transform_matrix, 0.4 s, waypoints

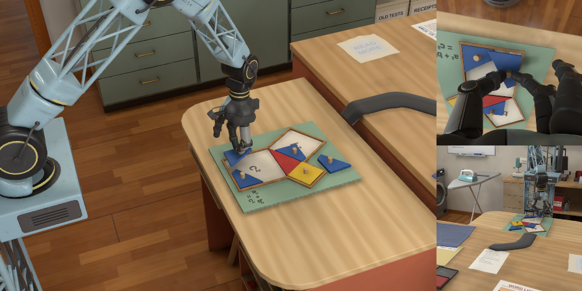R 659 164 871, -8 -1 -100, -9 100 0, 8, tips 0 -18 175, 30 94 176, 0 13 177, -30 99 175. Camera 204 -1175 1945, 22 77 -60, 94 -33 -7
matrix: -0.993 -0.087 -0.080 0.659 -0.087 0.996 -0.009 0.164 0.081 -0.002 -0.997 0.871; gripper: 0.008; thumb: 0.000 -0.018 0.175; index: 0.030 0.094 0.176; middle: 0.000 0.013 0.177; ring: -0.030 0.099 0.175

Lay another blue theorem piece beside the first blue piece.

matrix: -0.993 -0.088 -0.081 0.656 -0.088 0.996 -0.004 0.171 0.081 0.003 -0.997 0.853; gripper: 0.000; thumb: 0.000 -0.002 0.169; middle: 0.000 -0.009 0.167
